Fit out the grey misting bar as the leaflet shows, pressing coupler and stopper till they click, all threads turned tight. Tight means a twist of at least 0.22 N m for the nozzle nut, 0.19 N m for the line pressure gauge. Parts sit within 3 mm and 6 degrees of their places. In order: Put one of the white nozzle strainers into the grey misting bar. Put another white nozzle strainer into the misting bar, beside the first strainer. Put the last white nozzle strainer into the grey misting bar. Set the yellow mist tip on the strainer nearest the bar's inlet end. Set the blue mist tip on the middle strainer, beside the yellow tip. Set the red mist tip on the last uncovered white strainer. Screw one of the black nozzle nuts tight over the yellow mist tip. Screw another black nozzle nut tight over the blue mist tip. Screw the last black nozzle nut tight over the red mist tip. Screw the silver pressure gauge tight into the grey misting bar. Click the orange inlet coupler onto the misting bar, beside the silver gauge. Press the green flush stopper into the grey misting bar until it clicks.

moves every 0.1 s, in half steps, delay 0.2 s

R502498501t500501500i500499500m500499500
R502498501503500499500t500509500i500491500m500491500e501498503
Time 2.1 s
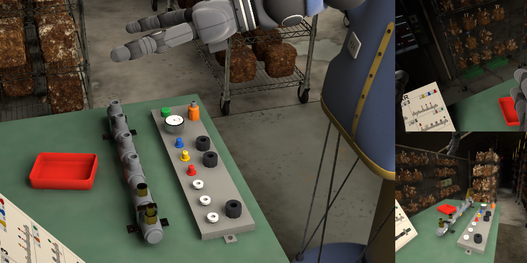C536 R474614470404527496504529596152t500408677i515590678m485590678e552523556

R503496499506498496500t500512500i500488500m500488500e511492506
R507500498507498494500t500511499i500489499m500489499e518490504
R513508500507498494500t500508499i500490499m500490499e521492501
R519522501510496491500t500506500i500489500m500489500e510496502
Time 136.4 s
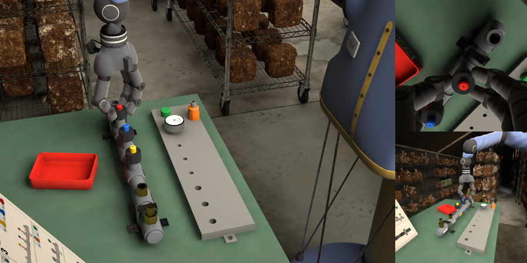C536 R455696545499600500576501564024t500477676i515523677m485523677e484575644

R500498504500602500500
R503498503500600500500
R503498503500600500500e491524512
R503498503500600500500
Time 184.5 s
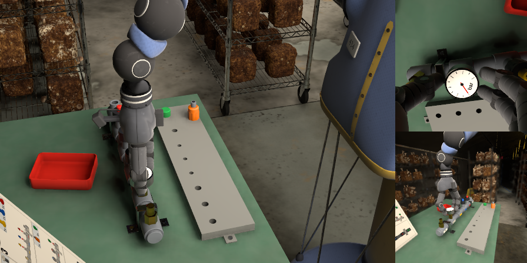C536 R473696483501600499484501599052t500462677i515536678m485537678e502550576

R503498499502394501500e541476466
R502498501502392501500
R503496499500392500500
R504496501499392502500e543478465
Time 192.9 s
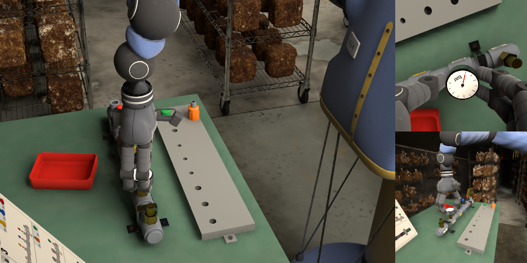C536 R473696484500600500481500402040t500468676i515530678m485532678e479580588

R500498500500540500500
hold
hold
hold
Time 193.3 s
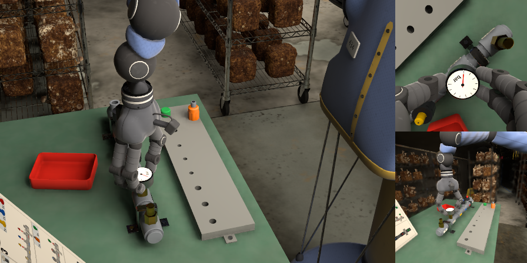C536 R473696483500600500450500414040t500468676i515530678m485532678e479580588

R500496500t500508498i500494498m500493498
R500494500t500501500i500499500m500499500
Rt500499500i500501500m500501500
R502492501t500498500i500502500m500502500
R502484501t500497500i500503500m500504500e508486496
R502476501e515470495
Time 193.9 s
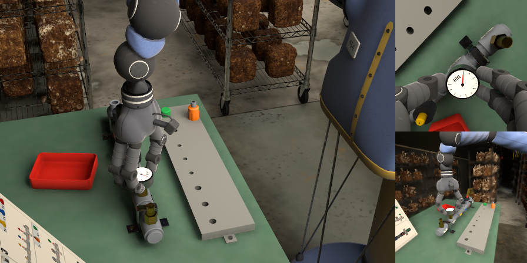C536 R473696483500600500449500414043t500467677i515532678m485533678e479580589

R503468499i500501500m500502500e522458493
R504464500500498500500e520464499
R509464516500486500500t500499500i500501500e513472516
R513466533500470500500e511472534
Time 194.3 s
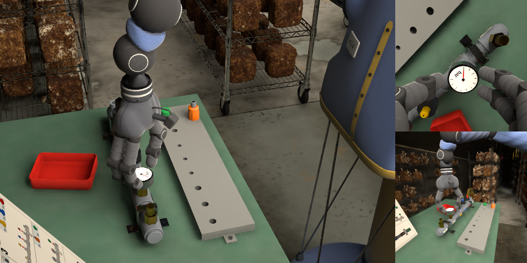C536 R473692484500600500449500414049t500464677i515535679m485536678e482574588

R518472554500444500500t500499500e513466550
R523480569500420500500e507476562
R526486574502404501500e506480570
R524492573502398501500e511476566
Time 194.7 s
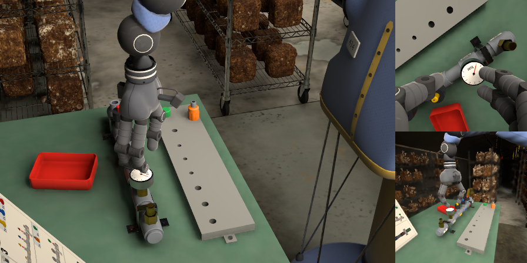C536 R476685493500600500477500403051t500463677i515536679m485536678e486565599

R525496571502396501500e517470562
R525496571502398501500e519470563
R525498571502398501500e519474563
R525500571503398499500e519478563
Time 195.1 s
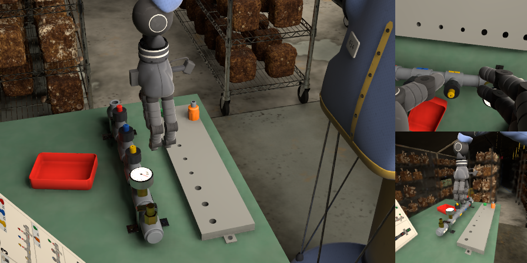C536 R480684507499600500542500409051t500463677i515536679m485536678e488560610

R523500570503400499500e520480561
R524502567502402501500e521482559
R523504569502402501500e520484561
R524504567500404500500e521486559
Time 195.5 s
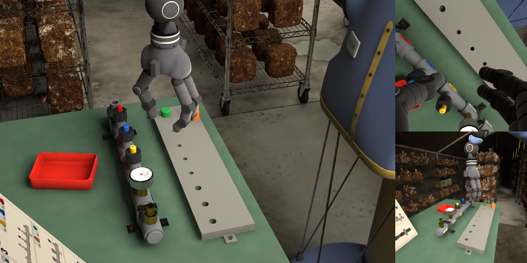C536 R485684522500600499592500461051t500463677i515536679m485536678e493554623

R524506567502404501500e519490558
R524506567502404501500e519494558
R522510566502404501500e519496558
R520510565502406501500e519498558
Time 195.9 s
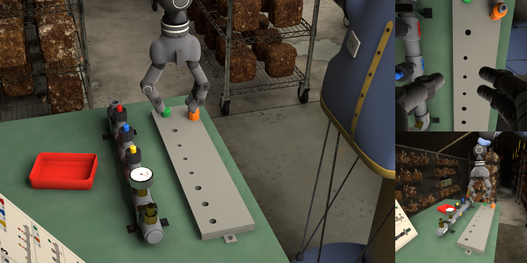C536 R490685537499600499595501532051t500463677i515536679m485536678e498551636

R521510563502408501500e518500556
R524512562502406501500e518504556
R522514562502408501500e516508555
R522522562503410499500e492542567
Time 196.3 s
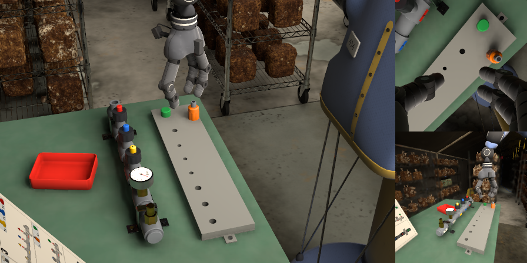C536 R494688551500600499552501585051t500463677i515536679m485536678e503550649

R521526559503410499500e474570576
R515530546502426501500
R509526527502448501500
R508516507502472501500
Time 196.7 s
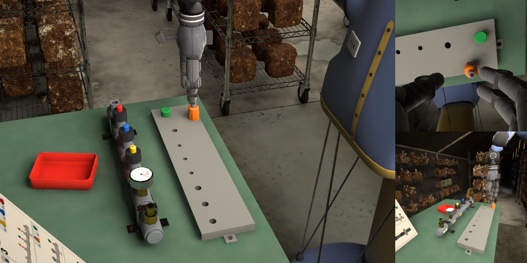C536 R499694566501600499480501598051t500463677i515536679m485536678e502560665

hold
hold
R502498501500500500500
hold
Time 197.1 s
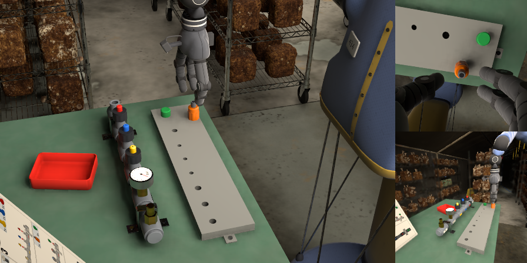C536 R500697568500600500463500593051t500463677i515536679m485536678e501561665

hold
R501506496
R502520494
R503530497500498500500
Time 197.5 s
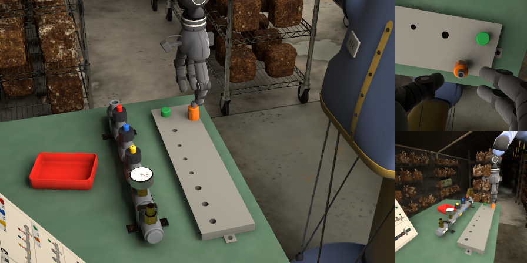C536 R500697568501600500463500593051t500463677i515536679m485536678e500561665

R503536497
R503534499e471544502
R503530499e469550508
R503522499499500502500e478540509
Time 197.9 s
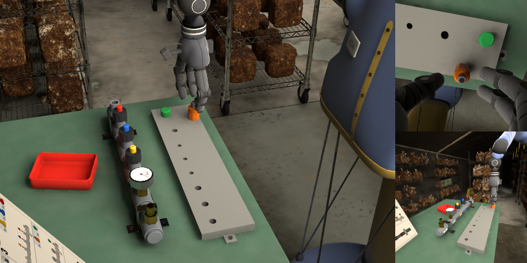C536 R500703568501600500462500593051t500463677i515536679m485536678e497565663

R503514499e488524504
R503506499e496512505
Re499508504
hold
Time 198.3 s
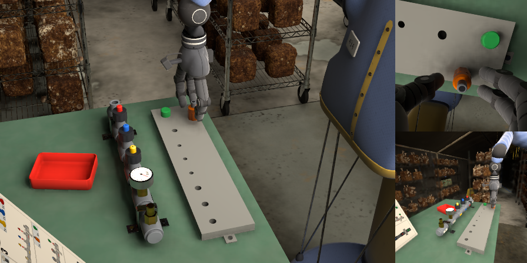C536 R500709568500600500462500593051t500463677i515536679m485536678e492572663

hold
Rt500501500i500498500m500499500
Rt500509500i500490500m500490500
R503498497t500512500i500487500m500487500
Rt500512500i500487500m500487500
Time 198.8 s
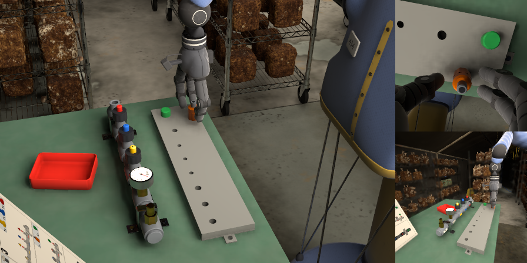C536 R500709568500600500462500593049t500464677i515535679m485536678e492572663

Rt500512500i500488500m500488500
Rt500511496i500491497m500491497
Rt500501500i500495500m500499500
Rt500513495i500489496m500489496
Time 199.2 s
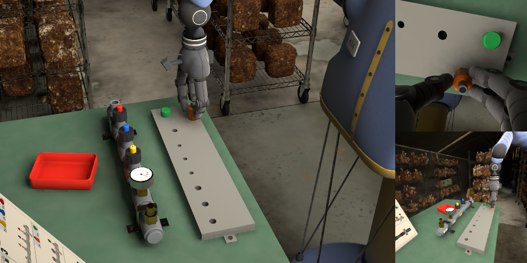C536 R500709568500600500462500593020t500478677i515520679m485521679e492572663

Rt500527487i500478491m500478491
Rt500539478i500469485m500469486
Rt500536480i500470486m500472487
R503492499
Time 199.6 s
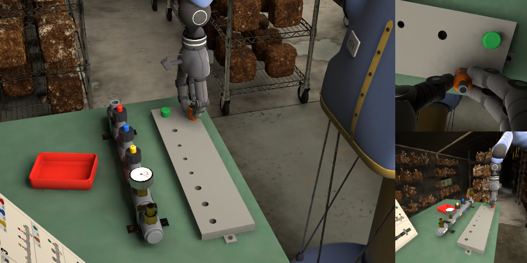C536 R500709568500600500462500593016t500480676i515518678m485519677e492572663

R503484499t500534482i500471486
R502464490t500533482
R499436474
R494424448e518454470
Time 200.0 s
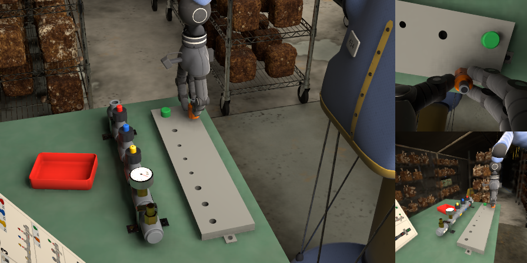C536 R500707568500600500462501593015t500481675i515518678m485519677e492572664

R490428424m500473488e509454441
R485440403e496462419
R482452395e491472411
R481462392500500500500e488478406
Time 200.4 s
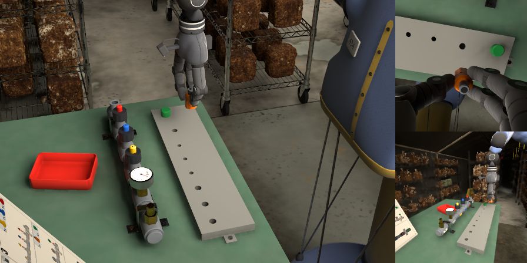C536 R497691553500600500462500593015t500481675i515518678m485519677e495560652

R483470391e488486406
R484474389e487492403
R484478389t500532483e487496403
R482482389e490498400
